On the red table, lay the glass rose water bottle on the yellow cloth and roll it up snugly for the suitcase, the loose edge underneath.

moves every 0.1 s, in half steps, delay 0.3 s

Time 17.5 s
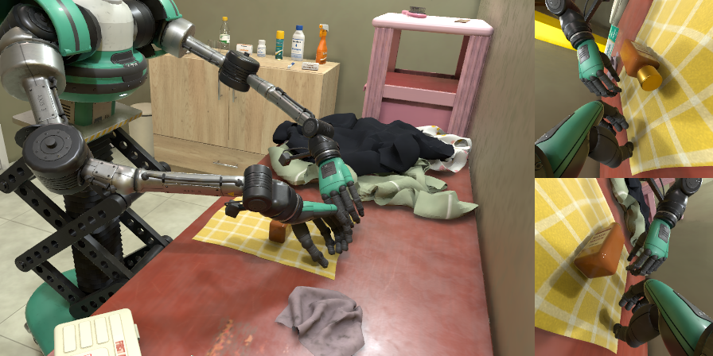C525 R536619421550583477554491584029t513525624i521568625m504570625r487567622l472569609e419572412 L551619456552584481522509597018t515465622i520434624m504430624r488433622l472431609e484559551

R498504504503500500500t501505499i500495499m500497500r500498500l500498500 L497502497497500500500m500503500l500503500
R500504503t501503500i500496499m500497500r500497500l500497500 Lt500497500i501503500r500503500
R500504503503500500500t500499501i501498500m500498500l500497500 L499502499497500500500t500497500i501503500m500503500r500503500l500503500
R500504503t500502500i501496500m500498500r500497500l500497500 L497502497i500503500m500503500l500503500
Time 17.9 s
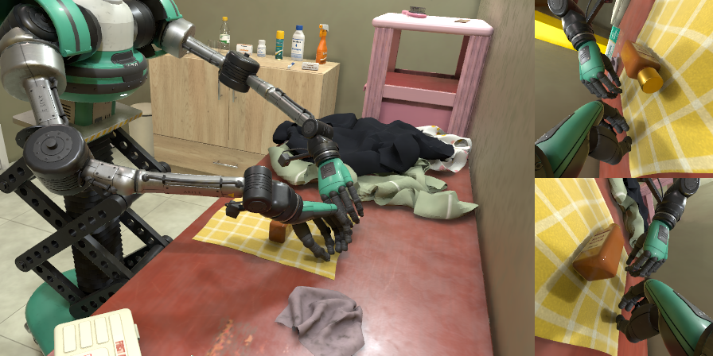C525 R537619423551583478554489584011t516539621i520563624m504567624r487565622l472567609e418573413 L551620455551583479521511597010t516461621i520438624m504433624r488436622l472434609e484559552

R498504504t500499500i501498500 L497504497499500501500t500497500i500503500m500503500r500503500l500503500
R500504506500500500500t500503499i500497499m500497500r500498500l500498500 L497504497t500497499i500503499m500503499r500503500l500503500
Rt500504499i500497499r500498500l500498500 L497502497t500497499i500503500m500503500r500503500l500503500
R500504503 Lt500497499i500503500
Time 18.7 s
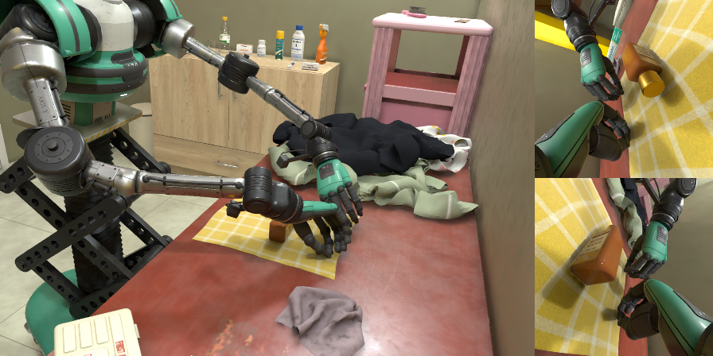C525 R537619424552583479554487583000t516544621i520557623m504561624r488559622l472561609e418573413 L550619454551583478521513597000t516456621i520444624m504440624r488442622l472441609e483560551

Rt500503499m500498499r500498500l500498500 Lt501496499m500502500r500502500l500501500
Rt500504499i500496500r500498500l500498500 Lt501495498i501504499m500502500l500502500
Ri500496499m500498500
Li500504499r500501500
Rt501504498i500496498m500498500r500498500l501499500 Lt500496499
Rt501504499i500495499l501498500 Lt499509503i500497501m500499501r500496500l501496500
Rt500501500i500497499 Lt499504503i501501501m500502501r500505500l501506500
Rt500503499i500495499l500499500 Lm500503501l500506500
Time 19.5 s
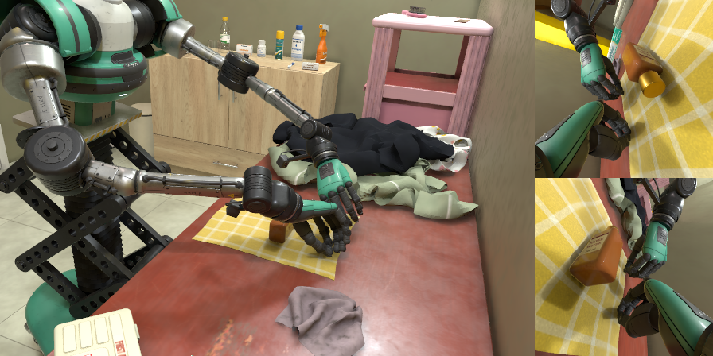C525 R537619424552583479554487583000t516545621i520556624m504558624r488556622l472558609e418573413 L550619454551583478521513597000t516455621i520445624m504443624r488446622l472444609e483560551

Rt501505498i500495498m500499500r500499500l500499500 Lt500498501i500502501m500504500r500506500
Lt500496500i500504500m500505500r500505499l500504499
Lt500496500i500504500m500505500
Ri500494498 Lt500495500i500505500m500505500r500502500
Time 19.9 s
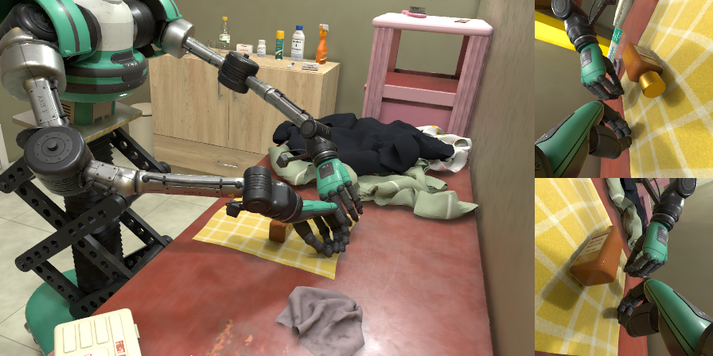C525 R537619424552583480554487583000t516545621i520556625m504557624r488554622l473556609e418573413 L550619454551583478521513597000t515459624i521446625m504445625r488450622l472449609e483560551

Lt500495500i500506499m500505500
Lt501496499i500503499m500501499
Lt501490497i500506498m500503499
Lt502482494i499511496m500506498
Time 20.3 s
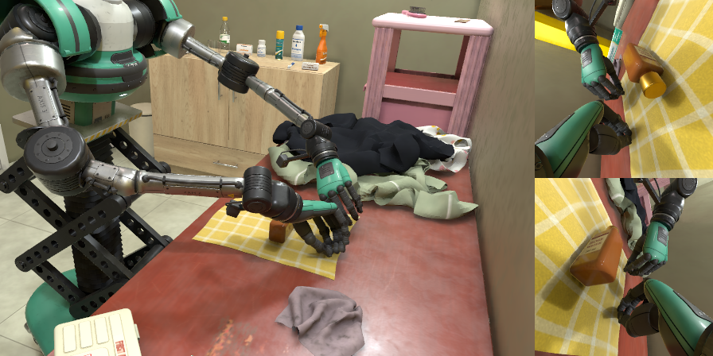C525 R537619424552583479554487583000t516546621i520556624m504556624r488553622l473555609e418573413 L550619454551583477521513597000t514458626i521448626m504450626r488453622l472451609e483560552

Lt502480493i499511496m500507498
hold
hold
Lm501505497
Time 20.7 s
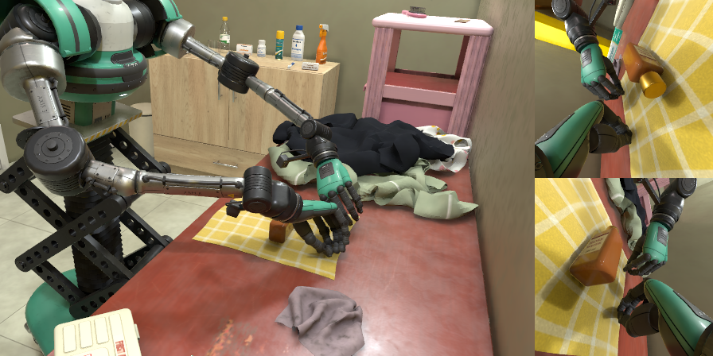C525 R537619424552583480554487583000t516546621i520556624m504556624r488553622l473555609e418573413 L550619454551583477521513597000t514457625i521450626m503452626r488453622l472451609e483560551

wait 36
R499504499
L500504503
R499502499
L501502501
R500496500 L501498501
R500490500 L501490501
R493478501t499496503i501498501m500498502r500495500l500495500 L494478506
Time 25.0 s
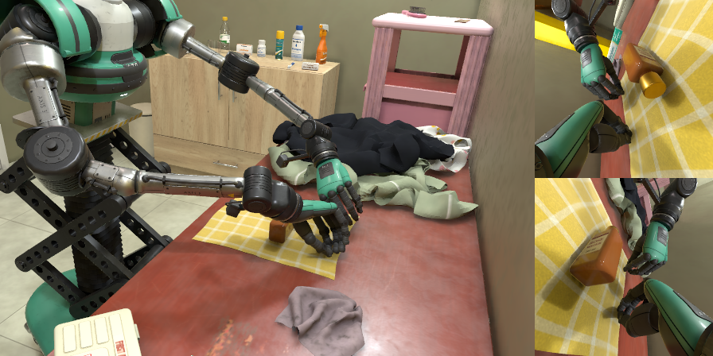C525 R537619424552583479554487583000t516546621i520556624m504556624r488553622l473555609e418573413 L550619454551583478521513597000t514457625i521450626m504452626r488453622l472451609e483560552

R479466507 L481464512
R466458511i500497501m500497501r500494500l500495500 L470458521e523466556
R460454513m500499500r500501500l500500499 L463454525
R469462511t501505498i499496498m500498499l500502500 L467466520t501500499i500499500m500498499r500496500l500496500
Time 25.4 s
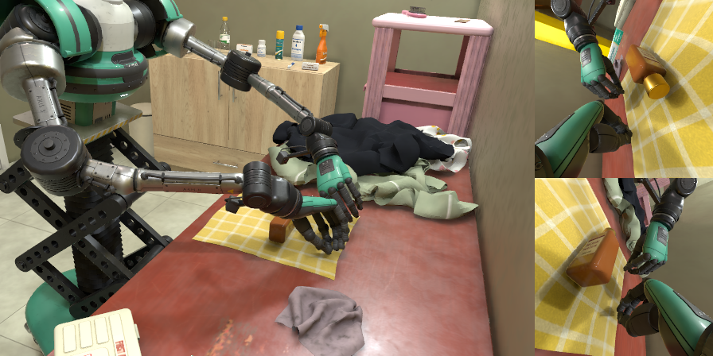C525 R535615424552583479554487583000t515542624i521555626m504555625r487550622l472552610e416572411 L548615455551583478521513597000t514457625i521450626m504452626r488453622l472451609e485557556

R483482505t502512496i499493497m500496498l500503500 L481484509t501501499m500497500
Rt502514495i500492497 Lm500498500r500497500
Rt501505499i500496499m500499500 Lt501497499
Rt501501500i500497499 Li501499500m500501500
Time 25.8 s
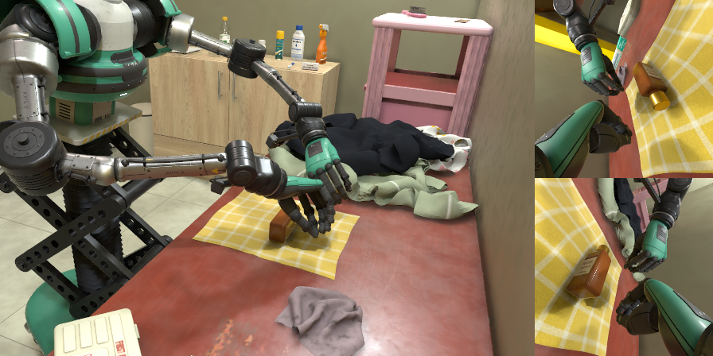C525 R529608427552583479554487583000t515543623i521553625m504552625r487551622l473552609e410570407 L542608459551583478522513597000t514459625i521450625m504450625r488450622l472448609e489551566

Lt501495498
Lt501496498
R500498500 Lt501497499i500498500m500500499
Lt501496499
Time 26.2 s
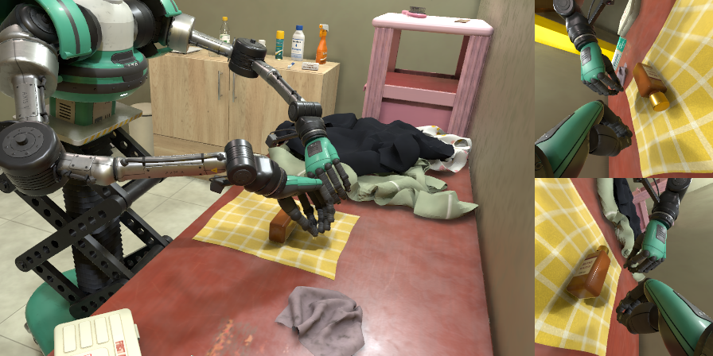C525 R529608426552583479554487583000t515543624i521553626m504552625r487551622l472553609e410570406 L542608459551583478522513597000t514460625i522451625m504450626r488449622l472447609e489551566

Lt501495499i500499500
hold
hold
Lt501496499i500498500
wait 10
Li501498500
hold
hold
hold
hold
hold
hold
hold
Lt501497498
hold
hold
Lt501494499i500499500m501501500
R503500497t500499500i500501500m500502501r500503500l499503501 L504500502t501497500i500495501m500498501r500497500l500497501
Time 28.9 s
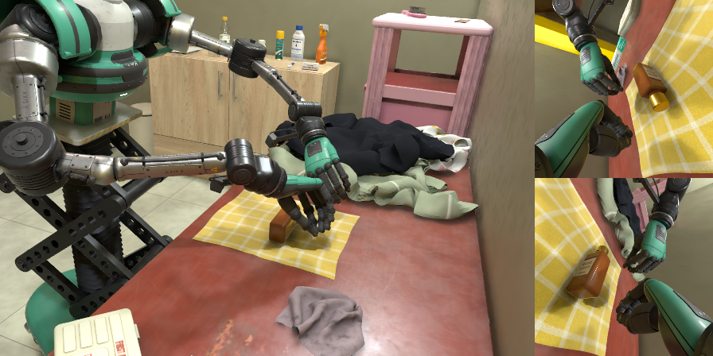C525 R529608426552583479554487583000t515543624i521553626m504552625r487551622l472553609e410570406 L542608459551583478522513597000t513460624i522451625m504450625r488449622l472447609e489551566

R509504492499500501500t500486501i500512501m500509500r500512501l498510502 L513504502503500500500t500510501i502484503m500491501r500491501l498488502
R513506488497500503500t500475501i501524501m500520501r500522501l499525501 L518506499504500499500t500526500i502472502m500473501r500473501l500475501
R514508486497500503500t500471500i500526500m500524500r500524500l501525499 L521508499504500499500t501529499i501469500m500470500r500471500l500477500
R513508485496500501500m500517500r500515499l501516499 L521508502504500499500t501520499i499479498m500479499r500479499
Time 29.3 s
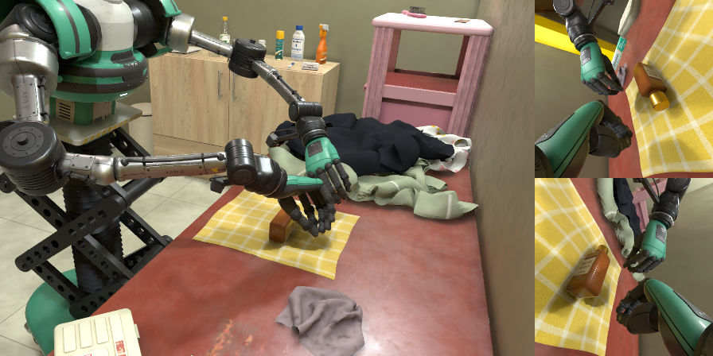C525 R530608426551583479554488583000t515540624i521556626m504555625r487555622l471557610e411570407 L544608459551583478522512597000t514461624i522449626m504447626r488446622l471443610e488552565

R513508485496500501500m500512499r500510499l501510498 L521508502504500499500i498489498l501491499
R513508488496500501500m500506500r500506499l501505499 L520508500504500499500l501494499
R512508489497500503500 L517508500i499499499
R510508487497500503500 L516508502503500500500
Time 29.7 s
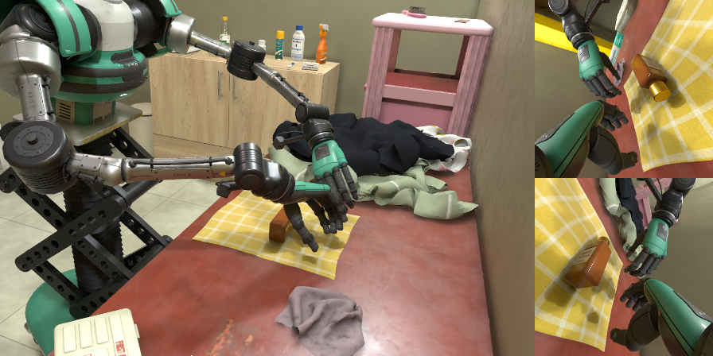C525 R533610422550583477554491584052t515513624i521581626m504578625r487578622l472581610e415569408 L548610459552584481522509597055t514488624i522418626m504419625r487418622l472420610e488553561

R509508492 L511508500t501499500i500501499
R506510494 L508510500501500499500i500501500
R503512494497500500500 L506510500501500499500
R502512496 L503512500
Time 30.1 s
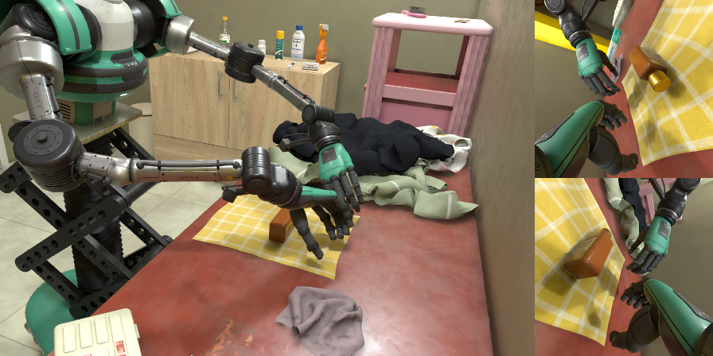C525 R535612420549584475554493584056t514511624i521582626m504582625r487582621l473584609e418569410 L551612459551584483522507597056t515489624i521418625m504418625r487417622l472415609e487554557

R500512500 L503512500
R500510500 L501510501
hold
hold
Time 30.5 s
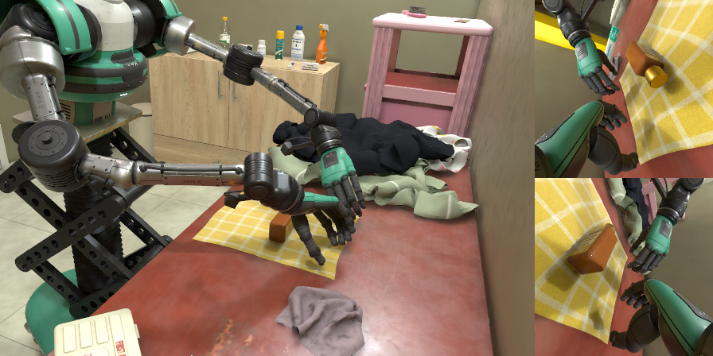C525 R536615419549584474554494584056t514511624i521582626m504582625r487582621l473584609e418570411 L552615459552584483522506597055t515489624i521418625m504418625r487417622l472415609e486555555

hold
R499510501 L500510497
R500520500 L503520494
R500522500 L502522496
R500514497 L501514499
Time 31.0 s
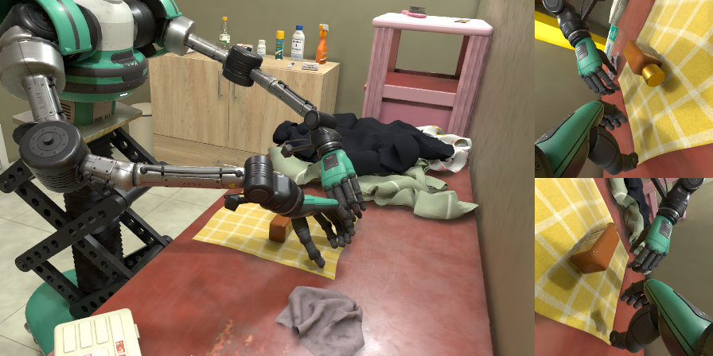C525 R536616419549583474554494584056t514511624i521582626m504582625r487582621l473584609e418570411 L552616459552584483522506597055t515489624i521418625m504418625r487417622l472415609e485556554

R500508500 L500508500
R499508501t501502501i500498500m500498500r500498500l500498500 L499508501r500503500l500503500
Rt501506500r500495500l500494500 L500508500t501493500i500503500m500501500r500507500l500506500
R500506503501500501500t502512499i500496499m500497499r500495500 L499506499t502488500i500506500m500503500
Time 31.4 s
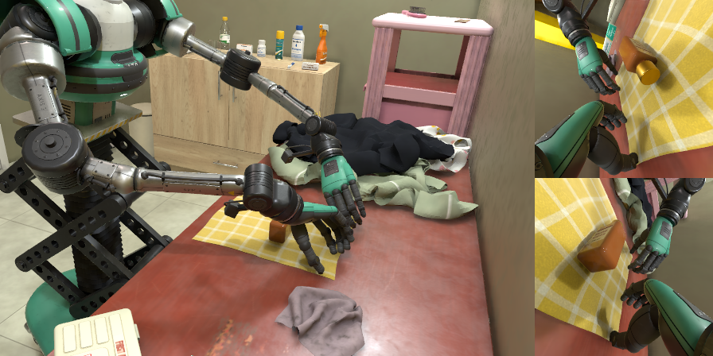C525 R536619419549583474554494584056t514511624i521582626m504582625r487582621l473584609e419571412 L553619459552584483522506597056t515489624i521418625m504418625r487417622l472415609e484557552

R501506504t503517498i500493499m500497499 L497506497t502484499i500508500m500504500
R501506504t503515498i500492499m500496499r500497500l500498500 L497506497499500501500t502486498i500509499m500505499r500503500l500503500
R501506504t502511499i500492500m500495500r500496500l500497500 Lt502489498i500509499m500506499r500504500l500505500
R501506504501500499500t501507499i500492499m500495500r500495500l500495500 L499506499t501493499i501508499m500506500r500505500l500506500
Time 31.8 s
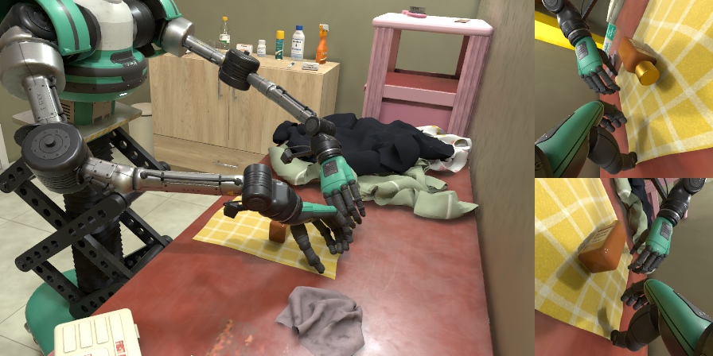C525 R536619419549583475554494584047t513518624i521580625m504579625r487578621l473579609e419572412 L552619458552584483522506597047t514482624i520421625m504420625r487423622l472421609e484558552

R500506503m500495500r500495500l500495500 L499506499500500500500t500497500r500505500l500505500
R500506503t500501500m500496500r500495500l500495500 L497506497t499510502i501500501m500501501r500499500l500499500
R501504504t501498501i501497500r500496500l500496500
R501504504501500501500t501499500r500497500l500497500 L496506498t500507502i501500501m500501500r500499500l500499500
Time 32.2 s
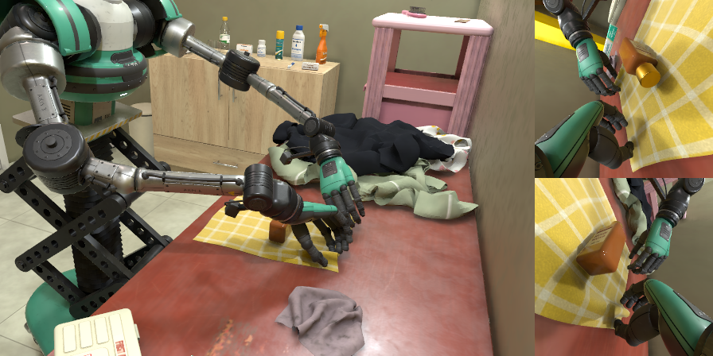C525 R536619420550583475554492584028t515531622i520573625m504573625r487573621l473575609e418572412 L552619457552584482522508597027t516469622i520428625m504427625r487428622l472427609e484558551

R501504504t501500500i501498500m500499500r500498500l500498500 L497506497499500501500t501503501
R500506506t501500500r500498500l500498500 L497506497t501502501
Rt500498501 Li501498500
Rt500497501i500501501 Lt502501500
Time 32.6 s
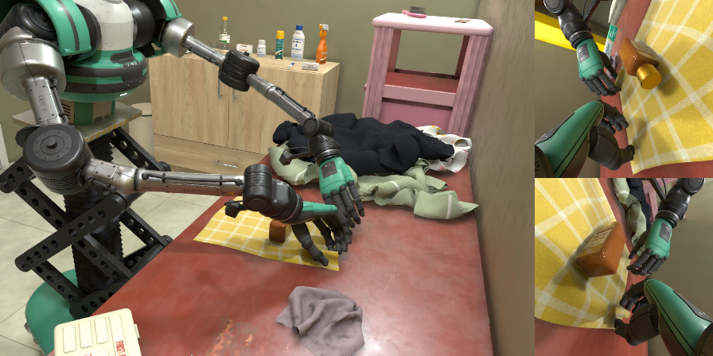C525 R536619421550583476554492584025t515530623i520570624m504570625r487568621l473570609e419572413 L552619457552583482522508597033t514477624i520430625m504428625r487427622l472426609e484558551

Rr500499500l500499500 Lt503500500
Rt501497501m500500501
Rt501499501m500499501l500499500 Lt503502500i500496500m500499500r500498500l500498500
R500506500501500499500t501500500i501501500m500499500r500499500 L501500504499500501500t504502500
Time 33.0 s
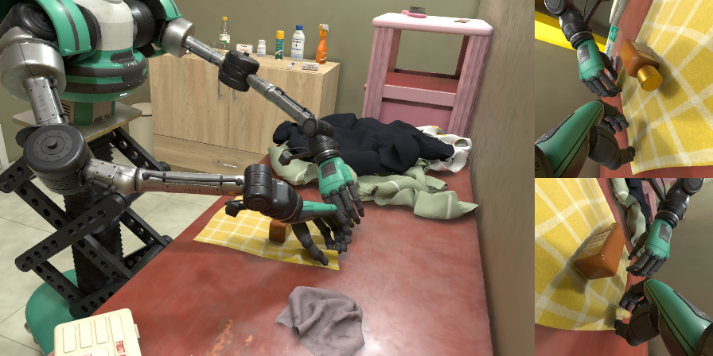C525 R536619422550583476554492584025t514529623i520568625m504570625r487566621l472568609e419572413 L551619456552583481522509597034t513478624i521429625m504429625r487428622l472426609e484558551

R501506501t501502500i501500500m500498499l500499500 L503494509t504504500i500494500m500497500r500497500l500497500
R501506504t502507499i500497500m500497499r500499500l500499500 L505492511t504506501m500496500r500496500l500496500
R501506507503498500500t502510497i500494499m500497499 L505492509i500498500
Rt502510497m500497499r500499500l500499500 L504494507t499505500i500496500m500494500r500495500l500495500
R498504504503500500500t501507498i500496499m500497500r500498500l500498500 L504498507503500500500t498501499i500498500m500497500r500497500l500497500
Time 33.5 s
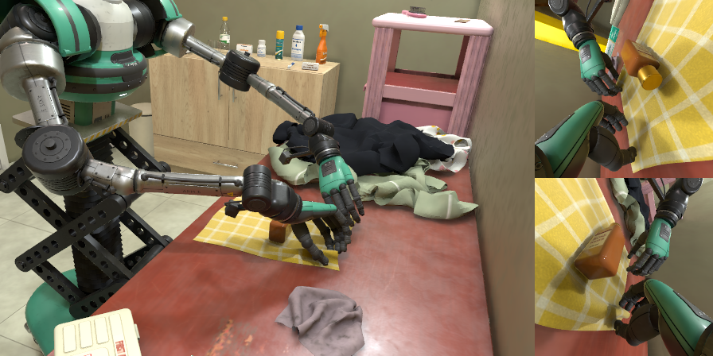C525 R537619422550583476554491584022t514531623i521567625m504568624r487565621l472567609e418573413 L552618458552583481522509597042t517482624i521424625m504426625r487425622l472423609e484558553

R498504504 L504500507t498504499i500496500m500495500r500495500l501495500
R498504504501500499500 L503502503i500497500
R500504503t500502500i500497500m500498500r500498500l500498500 L503506503t499503500
R498504504 L500510500
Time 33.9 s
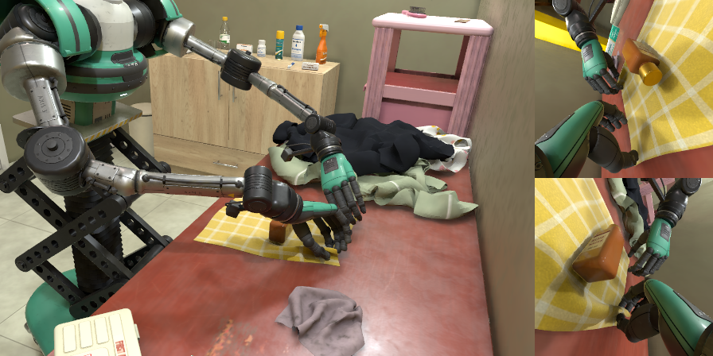C525 R537620423551583478554489584008t516541620i520563624m504564624r487563621l472565609e418573413 L553618459551584481522508597050t516486624i521421625m504421625r487420622l472418609e485558554

R500504506501500501500t500502500m500498500r500498500l500498500 L500510500
Rt500502500i501498500m500498500r500498500l500498500 L500510500
R500502503t500502500i501498500m500498500r500498500l500498500 L500512500
Rt500502500m500498500r500498500l500498500 Lt501498500r500502500l500503500
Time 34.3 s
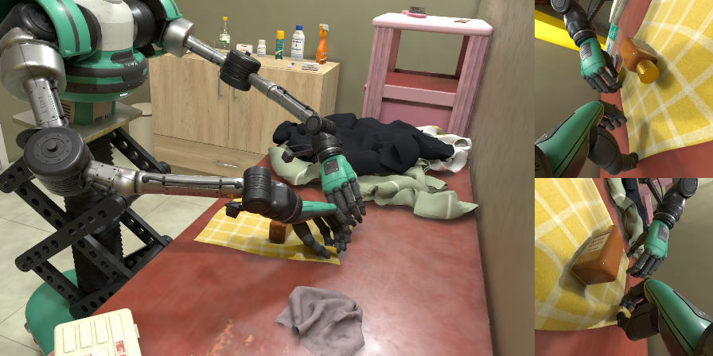C525 R537620424552583479554488583003t516543621i520559623m504562624r487561621l472563609e418574413 L553619459551584481522508597056t514489624i521418625m504418625r487418622l473415609e484558553

Rt500503500i500498500m500498500r500498500l500498500 L500510500t502493500i500503500m500501500r500506500l500506500
R501502499t500503499i500498500r500498500 L499510499t503488500i500506500m500503500
Rt500504499i500497500m500498500r500498500l500498500 Lt504483499i500508500m500504500
R501500499m500498499r500498500 L497510497t504485499i500509500m500504500r500502500l500502500
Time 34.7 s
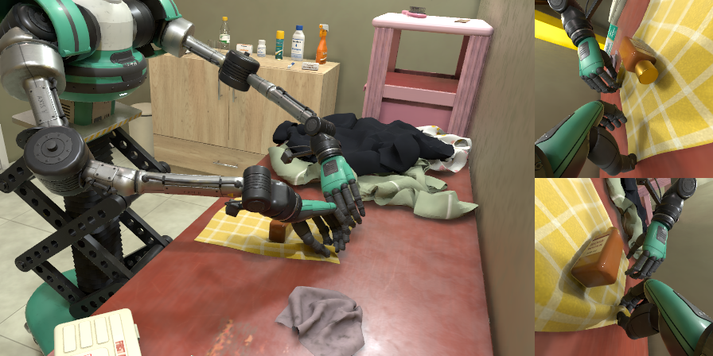C525 R537619424552583479554487583001t516543621i521558624m504560624r487559621l472561609e418574414 L553619459552584482521508597055t512489624i521418625m504418625r487420622l473419609e484559553

Ri500496499m500498499l500498500 L497510497499500501500t504488498i500509499m500505499r500504500l500504500
R501500499t500505498m500498499r500498500 L497510497t503492499i500509499m500505499r500505500l500506500
Li500508499m500505499r500506500l500506500
L499508499500502500500e501498499
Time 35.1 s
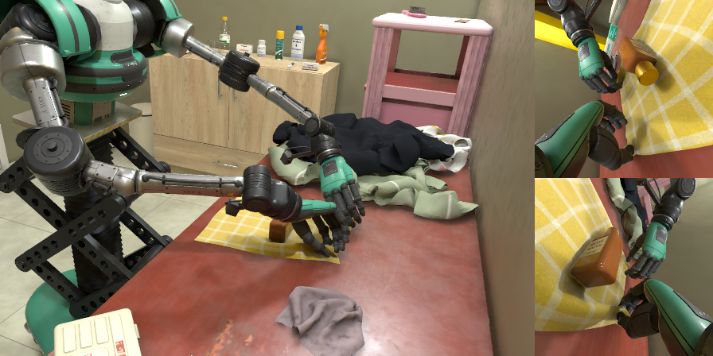C525 R537619424551583479554487583000t516543622i521558624m504558624r487556621l472559609e418573413 L552619458552583481521509597034t514473623i520424625m504424625r487425622l473423609e484559553

Rt500501500i500498500m500499501 L499508499t501499500m500503500r500504500l500503500
Rt500497501i500500501m500500501 L497508497500500500500t502499500i501505499l500503500
Rt500498501l500499500 Lt502498500i501505500m500502501r500503500
Rt500500501i500499500m500499500r500499500 L496508498500500503500t502499500i501503500l500502500
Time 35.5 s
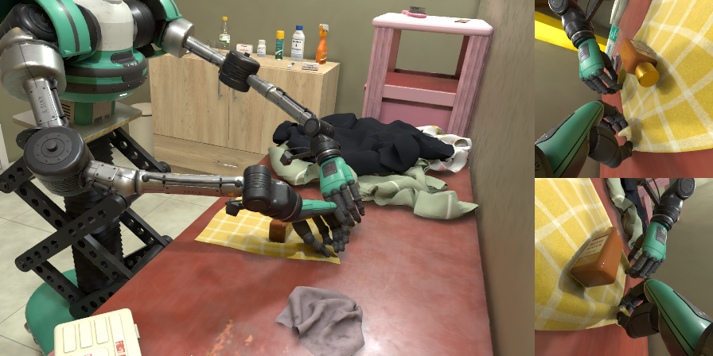C525 R537619424551583479554488583000t516543622i521558624m504558624r487555621l472558609e418574413 L552620458552583480522510597025t514469622i520429625m504429624r487431622l473429609e484559553

Rt500501500l501498500 Lt501501501r500502500l500502500
Rt500502500i500498499 Lt501502501m500501500r500502500l500502500
Rt500503499m500498499r500499500 Lt501503501l500502500
Ri500498499l500499500 Lt501504501i501500501
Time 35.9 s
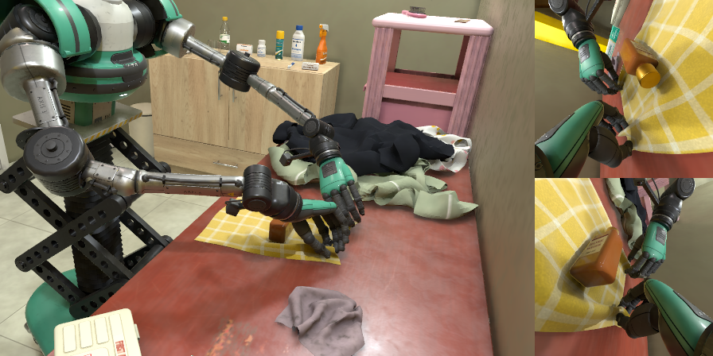C525 R537619424551583479554488583001t516542623i521558625m504557625r487554621l472557609e418574413 L552620457551583479522511597023t514468622i520432625m504430625r487434622l473432609e484559553

Rt500501500m500499500 Lr500501500
Ri500498500 Ll500501500
R503502500 L499510501
Rr500499500 Lr500501500
R501504499t500503499i500498499m500498499l500499500 Lt501503501
Rt500505498i500497499
Rt500507498i500496499
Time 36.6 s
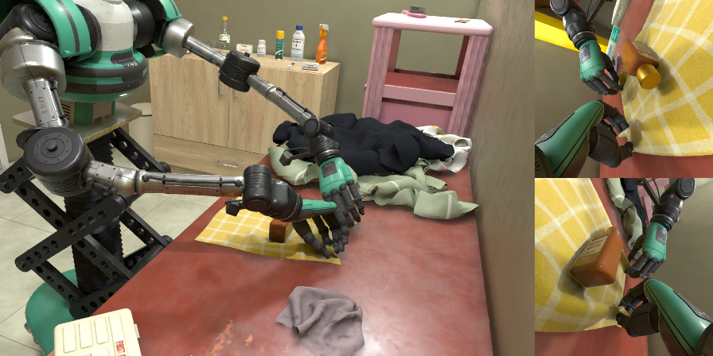C525 R537619424551583479554488583000t516542623i521556625m504557625r487553621l473555609e418574413 L552619457551583479522511597024t514470623i521433625m504431625r487436622l472434609e484559552

Rt500508497m501498499
Rt501509497i500494498m501497499 Ll500501500
Rt501510496 L499510501500500500500r500499500l500499500
L497510500r500495500l500496500
Rr500499500 L496510498t502504501m500501500
L497510497499500501500t502503501i501500500r500498500l500499500
L496510496t502501500m500499500r500503500l500503500
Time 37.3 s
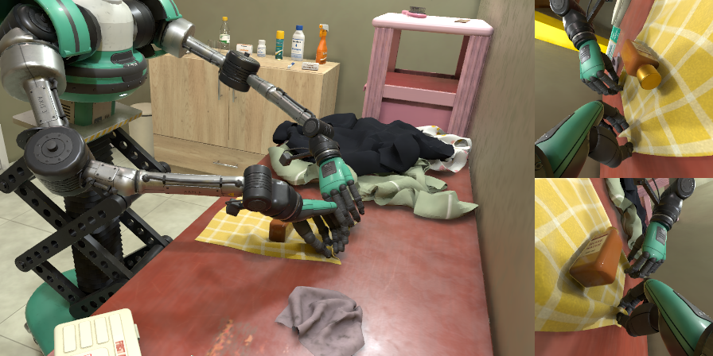C525 R537619424552583479554487583000t516543623i521556625m504556625r487552621l473554609e418574413 L552619457552583479522511597024t513471623i521433625m504431625r487436622l472434609e484559553

L496510496499500501500t503494499i500502500m500501500r500504500
L496508496497502503500t503488498i500505499m500502500
L496508496t504486497i500506499m500503499l500501500
L496508496i500505499m500503499r500502500l500502500
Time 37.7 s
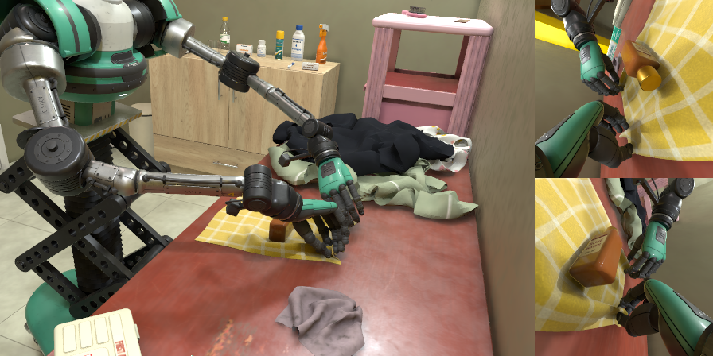C525 R537619424552583479554487583000t516543623i521556625m504556625r487552621l473554609e418574413 L551619457552583478521512597025t513473624i521434625m504431625r487434622l472433609e484559553

L494508497499500501500t501494498i500505499m500503499r500503500l500503500
L496506498
L496506498t500498500m500502500
Lr500501500l500501500
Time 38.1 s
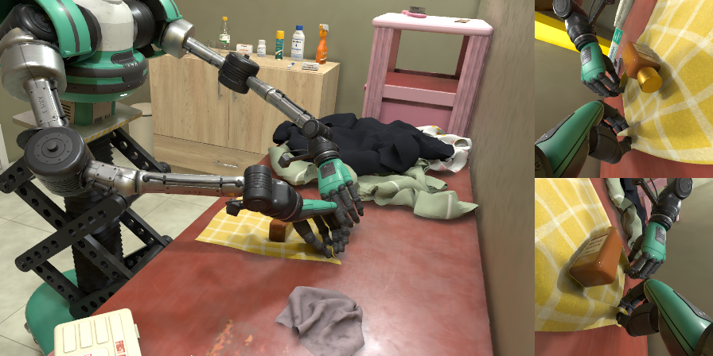C525 R537619424552583479554487583000t516543623i521556625m504556625r487552621l473554609e418574413 L551620455551583476522514597007t516459621i520439624m504435624r487437622l472435609e483560553

Lt500498500i500502500m500502500r500501500l500501500
Li500503500r500502500l500502500
L497504500m500502500
Lt500497499m500502500r500502500l500502500
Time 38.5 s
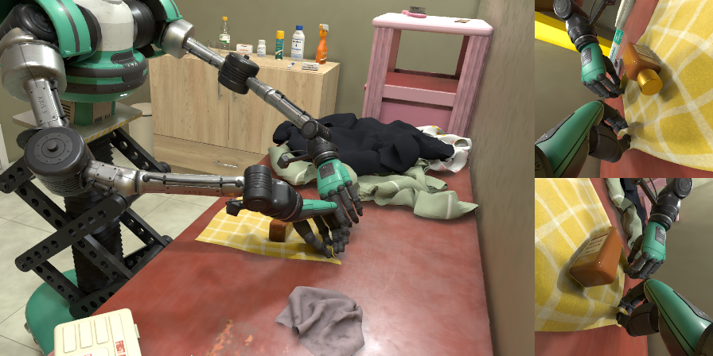C525 R537619424552583479554487583000t516543623i521556625m504556625r487552621l473554609e418574413 L550620455551583476522515596003t516457621i520442624m504438624r487440622l472438609e483560553

L500502500i500503499
Lt500496499i500504499r500502500
L500500500m500501500l500501500
L500498500
R500498500 L500494500m500501500l500501500
R500492500 L500486500t500498500i500503499r500501500
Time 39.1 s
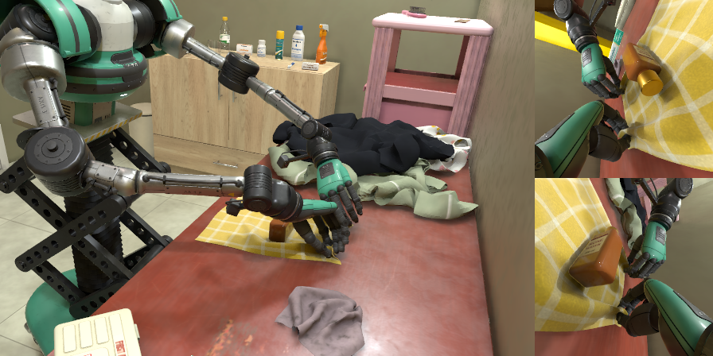C525 R537619424552583479554487583000t516543623i521556625m504556625r487552621l473554609e418574413 L550619455550583476522515596001t516457621i520442624m504440624r487443622l472440609e483560553

R491478503t500509497 L491474505501500499500t500503501i501501500m500499501l500501500
R477462505t500505499i499497499m500499500e476484475 L480462514
R466452511t500502499i499498499e467480468 L468454522503500500500t500502501
R460450513t500503499l500499500 L463452525503500500500
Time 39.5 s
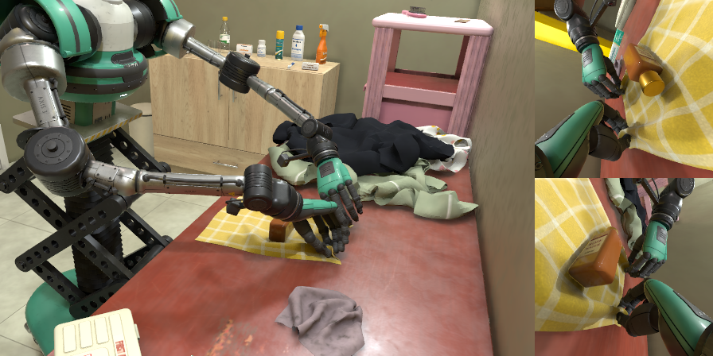C525 R537618424551583479554488583000t516543623i521556625m504555625r487552621l473554609e418573412 L550618455550583476522515596000t516457622i520442624m504441624r487444622l472441609e485558555

R469464511i500496499 L468466519503500500500t500498500i500502500m500501500
Rt500505498m500498499 Lt500496499m500502500r500501500l501501500
Li499503499
Rt500503499i500497499 Lt500499500i499502500r500502500l500502500
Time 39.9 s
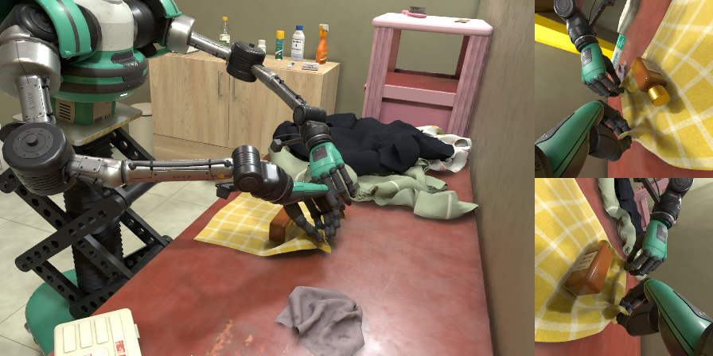C525 R530609427552583479554488583000t516543623i521557625m504556625r487552621l472554609e411569406 L543608459551583477522513597004t516460623i521443624m504440625r487444622l472442609e489551566

L500498500
Le501492499
Rm500499500 Li500503499m500501500r500501500l500501500
Lt500498500
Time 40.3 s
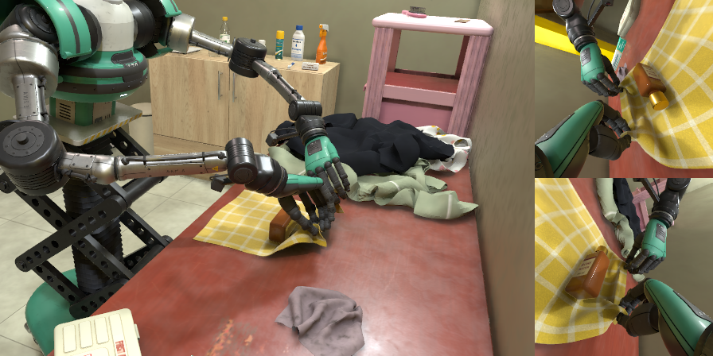C525 R529608427551583479554488583000t516542623i521557625m504556625r487552621l472553609e411569406 L543608460551583478522513597002t515458623i521443625m504441625r487445622l472443609e489551566

hold
Li500503499r500501500l500501500
Lt500497499m500501500
R487492504501500501500t500503499 L489494505501500501500t500498499
